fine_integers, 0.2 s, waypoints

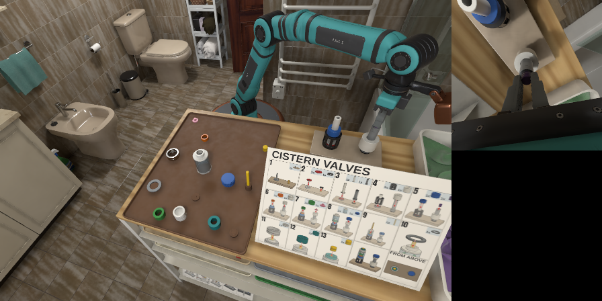R 787 323 165, 0 0 -100, -64 77 0, 14. Base. Camera 1304 -191 737, -67 2 -74, 15 98 -11
78696,32262,16485,10635,-29542,24,1436,0,0,0

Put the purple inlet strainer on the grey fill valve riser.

78687,32230,15690,10456,-29595,-24,649,26,47,-2
